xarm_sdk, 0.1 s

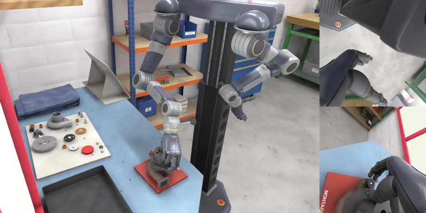R 403 110 101, 16 -12 -98, 58 82 0, 27, tips 15 26 125, 24 68 126, 6 68 125, -10 40 65, -21 39 59. L -147 185 191, -91 39 -14, -2 29 96, 96, tips 15 12 123, 21 -106 124, 4 -106 125, -13 -107 122, -28 -104 102. Base. Camera 1070 609 869, -66 -56 -50, -66 75 3
right.set_servo_cartesian([402.9, 110.3, 101.2, -179.9, 11.4, 144.8])
right.set_gripper_position(237)
right.move_thumb(15.0, 25.8, 124.7)
right.move_index(23.6, 67.7, 125.6)
right.move_middle(6.4, 67.5, 125.3)
right.move_ring(-9.8, 40.0, 65.0)
right.move_little(-21.3, 39.0, 59.0)
left.set_servo_cartesian([-147.4, 185.3, 190.8, 98.2, -14.6, -115.3])
left.set_gripper_position(850)
left.move_thumb(15.1, 12.0, 123.1)
left.move_index(21.1, -105.7, 124.2)
left.move_middle(4.0, -106.2, 125.3)
left.move_ring(-12.5, -106.9, 121.5)
left.move_little(-28.1, -104.4, 102.2)
base.move(0.0, 0.0, 0.0)

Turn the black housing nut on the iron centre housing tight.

right.set_servo_cartesian([403.0, 109.9, 101.0, -179.9, 11.4, 144.5])
right.set_gripper_position(223)
right.move_thumb(15.1, 28.4, 124.7)
right.move_index(23.5, 65.2, 125.6)
right.move_middle(6.4, 65.3, 125.7)
right.move_ring(-9.8, 40.2, 65.7)
right.move_little(-21.0, 39.1, 59.2)
left.set_servo_cartesian([-147.7, 185.5, 190.7, 98.2, -14.7, -115.3])
base.move(0.1, 0.0, 0.0)
